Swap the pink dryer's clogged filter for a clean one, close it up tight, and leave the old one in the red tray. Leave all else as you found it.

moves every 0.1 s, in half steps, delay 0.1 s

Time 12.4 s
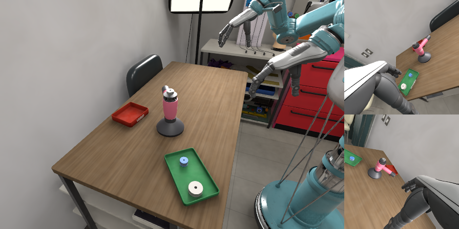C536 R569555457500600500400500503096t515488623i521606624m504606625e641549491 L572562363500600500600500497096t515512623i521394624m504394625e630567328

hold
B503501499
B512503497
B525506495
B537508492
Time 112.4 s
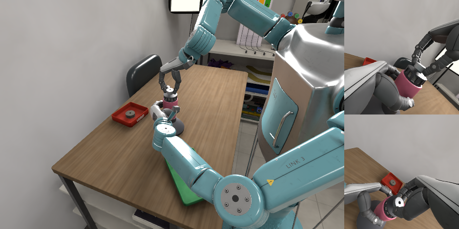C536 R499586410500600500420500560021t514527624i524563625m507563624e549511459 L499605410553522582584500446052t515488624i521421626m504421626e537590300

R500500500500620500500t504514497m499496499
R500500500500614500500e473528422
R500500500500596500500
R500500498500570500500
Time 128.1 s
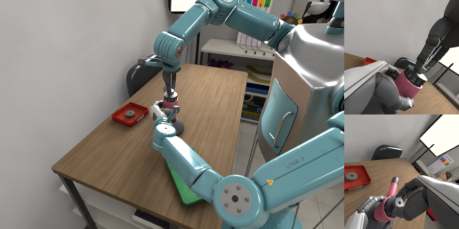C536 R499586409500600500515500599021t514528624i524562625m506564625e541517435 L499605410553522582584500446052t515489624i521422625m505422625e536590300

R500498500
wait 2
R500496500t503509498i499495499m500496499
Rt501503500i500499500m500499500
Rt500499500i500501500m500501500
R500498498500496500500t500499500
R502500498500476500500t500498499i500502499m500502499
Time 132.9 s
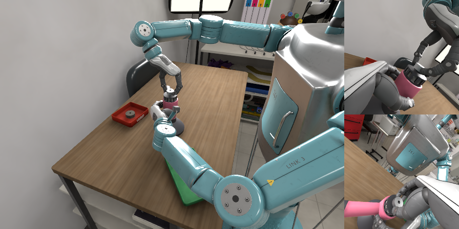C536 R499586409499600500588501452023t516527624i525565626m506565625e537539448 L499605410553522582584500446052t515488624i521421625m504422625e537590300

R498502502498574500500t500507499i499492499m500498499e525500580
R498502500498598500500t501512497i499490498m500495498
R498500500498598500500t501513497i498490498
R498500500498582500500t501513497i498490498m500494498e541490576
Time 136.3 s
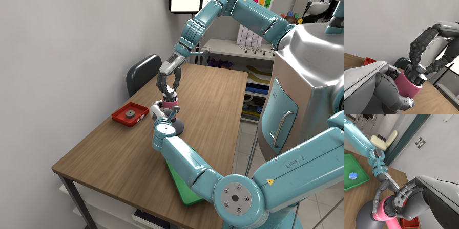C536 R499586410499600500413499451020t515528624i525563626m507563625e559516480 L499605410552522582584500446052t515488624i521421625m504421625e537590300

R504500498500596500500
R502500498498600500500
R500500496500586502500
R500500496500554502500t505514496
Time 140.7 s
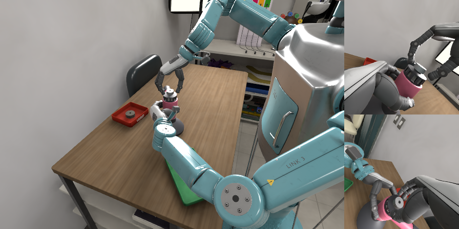C536 R499586409499600500401499483041t515518624i523575625m507574625e556516475 L499605410552522582584500446052t515488624i521422625m504422625e537590300

hold
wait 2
R500500500
hold
R502502500
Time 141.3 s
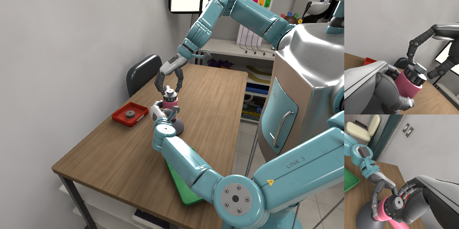C536 R499586409499600500404499473041t515518624i523575625m507574625e558516478 L499605410553522582584500446052t515488624i521422625m504422625e537590300

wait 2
R500500500
hold
Rt500502500i500498500m500498500
Rt500504500i500496500m500496500
R498498498500500498500t500504500i500496500
Rt500504500i500496500m500496500
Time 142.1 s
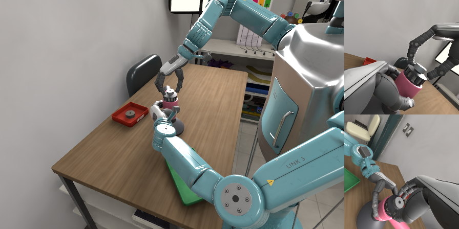C536 R499586409499600500404499473038t515520624i523573625m507573625e557516478 L499605410553522582584500446052t515488624i521422625m504422625e537590300

R498500498t500503500i500496500m500496500
Rt500503500i500496500m500496500
Rt500503500i500496500m500496500
Rt500504500i500496500m500496500
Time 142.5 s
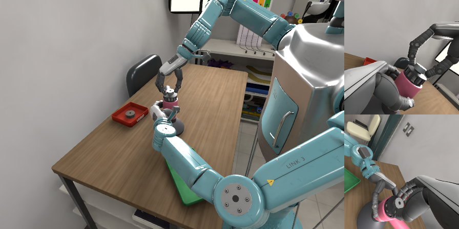C536 R499586409500600500404500473029t515524624i523568625m507568625e557516477 L499605410553522582584500446052t515488624i521422625m504422625e537590300

R500500500500502500500t500499500i500496500m500496500
R500500500500512500500i500496500m500496500
R498500500500526500500i500496500m500501500
R500500502500542500500i500495500m500501500
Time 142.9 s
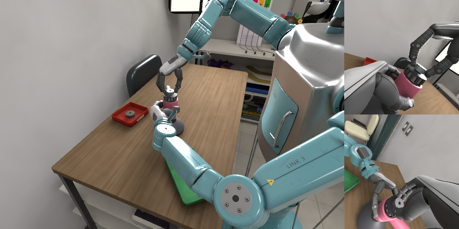C536 R499586409500600500403500476025t515524624i523564625m507564625e557516477 L499605410553522582584500446052t515488624i521422625m504422625e537590300

R502500502500554500500t500501500i500499500m500499500
R500500502500560500500t501511498i499496498m499494498
R500502502500560500500t502521494i498491496m499488495e478484448
R502502502500550500500t503528491i498487495m499485494
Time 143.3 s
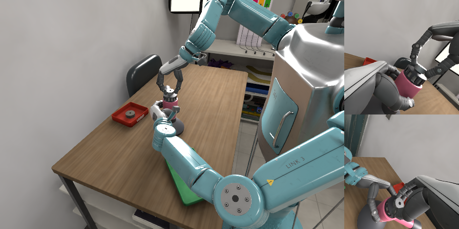C536 R499586409500600500401500513023t515525624i524562625m507565625e553514470 L499605410553522582584500446052t515488624i521422625m504422625e537590300

R502500502502540500500t503525491
R502500502502524500500t504525492m499485494
Rt506524491m499484493
hold
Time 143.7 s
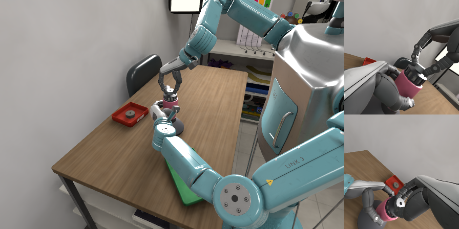C536 R499586409500600500409500541018t512529623i524559624m507565625e550512462 L499605410553522582584500446052t516488624i521422625m504422625e536590300

hold
R500500504t504513497i499495498m499491497
R500498504t499500500i500499500m499500500
R502500504t500499500i500501500m500501500
R502502506500496500500t500499500i500502500m500502500
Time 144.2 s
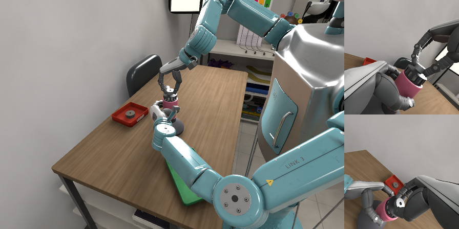C536 R499586409500600500409500541021t511527624i525560625m507566626e550512462 L499605410553522582584500446052t516488624i522421625m504422625e536590300

R502502506500476500500t501498500i499502500m500502500
R502502506500452498500t500498500i499502500m500502500
R502502504500422498500t501492500i500511500m500507499e530516566
R500500504500402498500t502493500i500514500m500507499
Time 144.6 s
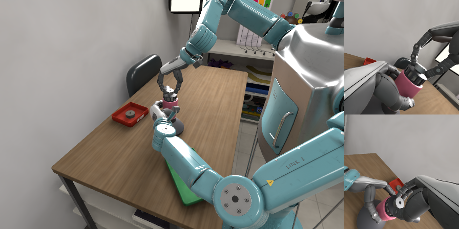C536 R499586409500600500402500518026t512525624i524564625m507568626e551513467 L499605410553522582584500446052t516488624i522422625m504422625e537590300

R500500502500400500500t502495501i499514500e536520564
R500500502498410500500i499505500e530510544
R500500500498418500500t501499500
R498498500498422502500t501500500i500498500
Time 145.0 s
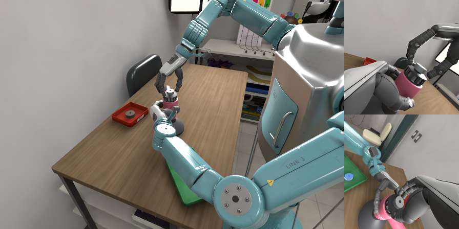C536 R500586410501600501412501452042t514519624i524577625m507575625e558517479 L499605410553522582584500446052t516488624i522422625m504422625e537590300

R498498500498424502500e492570528
R498500500500426500500e484588518
R500502502500428500500
R500500502500438500500
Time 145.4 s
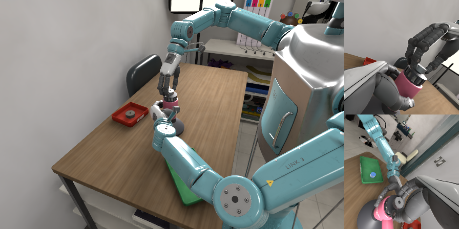C536 R499586409501600500451500413041t515519624i524575625m507575625e558529484 L499605410553522582584500446052t516489624i521422625m504422625e536590299

R500500500500464500500
hold
R500500500500498502500
hold
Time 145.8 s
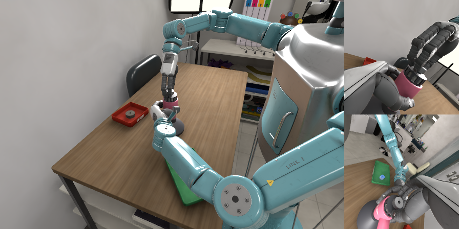C536 R499586409500600500471500404041t515519624i524575625m507575625e555535482 L499605410553522582584500446052t516489624i521422625m504422625e537590300

R500502502500500500500
hold
R500500500t501504500i500497500m500497500
Ri500496500m500496500
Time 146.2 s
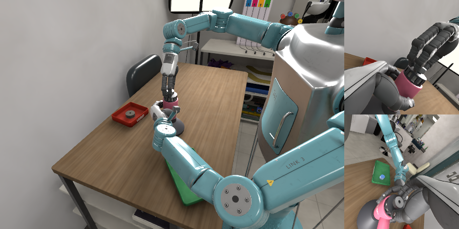C536 R499586409500600500471500404041t515519624i524575625m507575625e555536483 L499605410553522582584500446052t516489624i521422625m504422625e537590300

R500498498502500500500t500504500m500496500
R500500498t500504500i500496500m500496500
Rt500504500m500496500
R500502500i500497500m500496500
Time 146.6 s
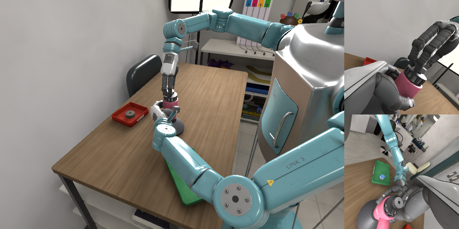C536 R499586409500600501471501404031t515524624i524570625m507570625e555535482 L499605410553522582584500446052t516489624i521422625m504422625e537590300

Rt500504500i500497500m500496500
Rt500504500i500497500m500496500
R500502500500504500500t500499500i500497500m500496500
R500500500500516500500i500497501m500496501
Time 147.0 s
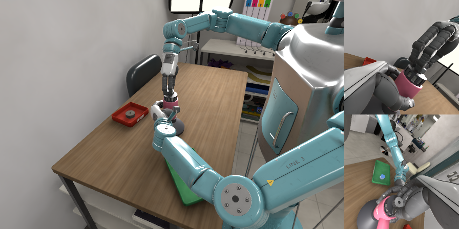C536 R499586409500600501471501404025t515526625i524567625m507565625e555535482 L499605410553522582584500446052t516489624i521422625m504422625e537590300

R500500500500528500500i500497501m500500501
R500502500500544500500i500496500m500501500
R500502500500556500500i500494500
R498500502500560500500t500503500i500498500m500497499
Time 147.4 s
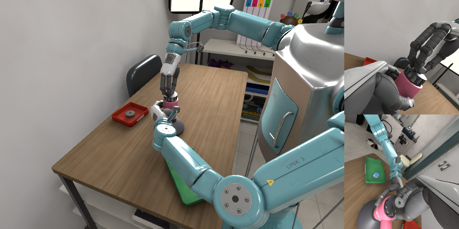C536 R499586409500600501448501415025t515524624i524563626m507565626e557532484 L499605410553522582584500446052t516489624i521422625m504422625e537590300

R498498502498558500500t501514497i499494498m499492497
R498500502498550502500t502523493i498490496m499487495
R498500502500538502500t504528490i497487494m499485493e500480492
R498498502500520500500
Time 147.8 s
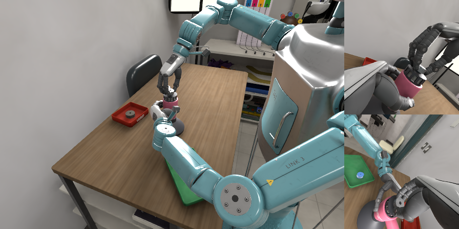C536 R500586409500600500420500440020t513527624i524561625m507564625e558526484 L499605410553522582584500446052t516488624i521422625m504422625e537590300

R498498502500508500500t506526491i498488496
Ri498489496
Rm499484493
R498500502500502500500
R498500502500508500500
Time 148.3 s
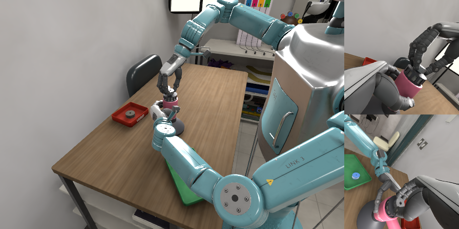C536 R500586409500600500416500445019t512528624i524560625m507564625e558525483 L499605410553522582584500446052t516488624i521422625m504422625e536590300

R498500502500516498500t508526490m498484493
R498500502500526498500
R498500502500530500500
R498500504500528500500e496484488
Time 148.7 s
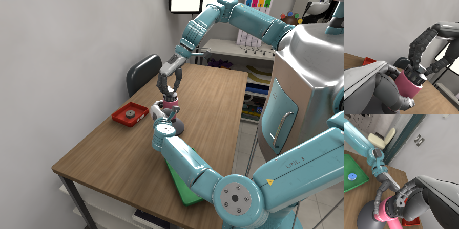C536 R499586409500600500411500454019t512528624i524560625m507564625e558524482 L499605410553522582584500446052t516488624i521422625m504422625e536590300

R498498504500520500500
R498498502502512500500t511526491
hold
hold
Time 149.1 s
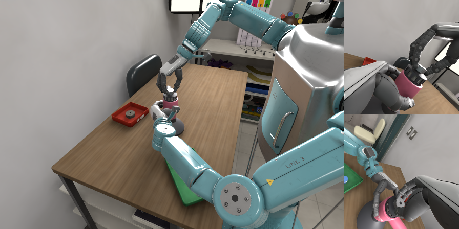C536 R499586409500600500406500467019t511528623i524560625m507564625e557522480 L499605410553522582584500445052t516488624i521422625m504422625e536590300

R500498504500508498500
R498498504500516498500
R498500502500524500500t513527491
R500500502500530500500
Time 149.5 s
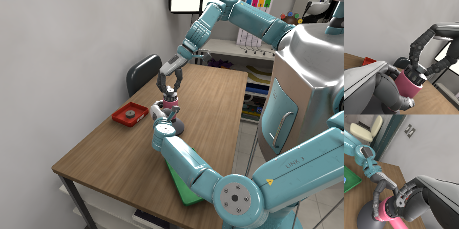C536 R499586409500600500404500472019t511528623i524560625m507564625e556521479 L499605410553522582584500445052t516488624i521422625m504422625e536590300

R500500502500528500500
R498500502500524500500
Rt514527490m498483492
R500500504502508498500
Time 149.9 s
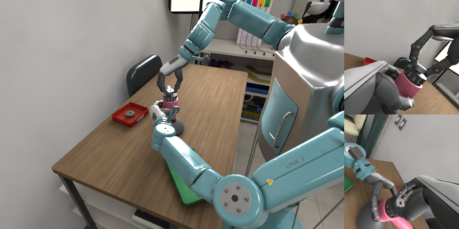C536 R499586409499600500401499489018t511528624i524560625m507564625e555521477 L499605410553522582584500445052t516488624i521422625m504422625e536590300

hold
hold
R500500504500510500500t515527490i497489496
R500500504500516500500
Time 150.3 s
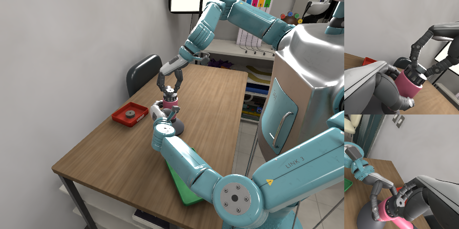C536 R499586409500600500400500491018t511529624i524560625m505563625e554520476 L499605410553522582584500445052t516488624i521422625m504422625e536590300

R500500502500524498500
R500500502500532498500
R500500504500530500500
R500500504500524500500t516527490
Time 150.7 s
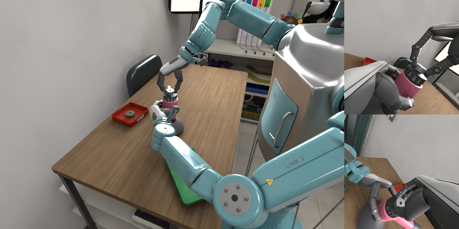C536 R499586409500600500400500506018t511529624i524560625m505564625e552520473 L499605410554522582584500445052t516488624i522422625m504422625e536590300

R500500504500516498500
hold
hold
R500500504502510500500
